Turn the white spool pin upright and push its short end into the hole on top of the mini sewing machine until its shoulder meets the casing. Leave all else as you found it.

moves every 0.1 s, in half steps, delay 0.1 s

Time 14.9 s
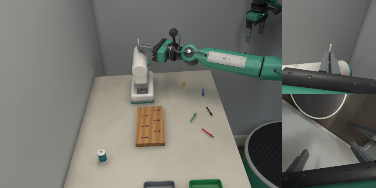C535 R619652560501600500428500430110e705630556 L482622508409494541541500591003e618627448

L503528499
L503528499
L500502500498500496500
hold
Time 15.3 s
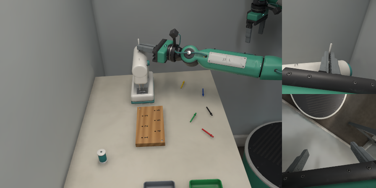C535 R619652560501600500428500430110e705630556 L482623508409494540540501591003e618627449

hold
hold
hold
hold
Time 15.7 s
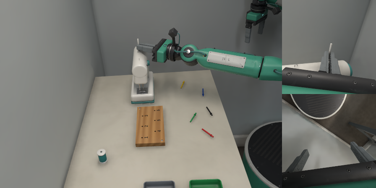C535 R619652560501600500428500430110e705630556 L482623508409495541541501591003e618627448

L507500500500500496500
L509496501
L507494500
L504494500
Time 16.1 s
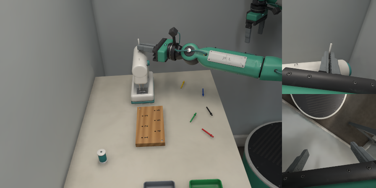C535 R619652560501600500428500430110e705630556 L483623508409497541541500591003e617626446

L503498502
L502500501
L499500502
hold
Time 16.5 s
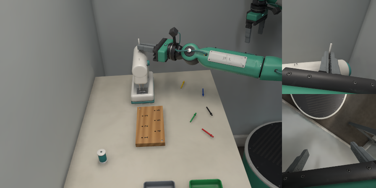C535 R619652560501600500428500430110e705630556 L483623508409496541541500591003e618626447

L501500503
hold
L502502501
L502506501
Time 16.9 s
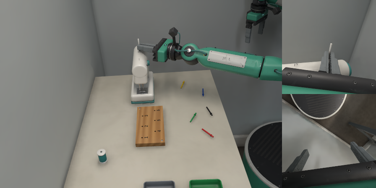C535 R619652560501600500428500430110e705630556 L482623508409496541541500591003e617626447

L502510501
L502514501
L502518501
L502520501
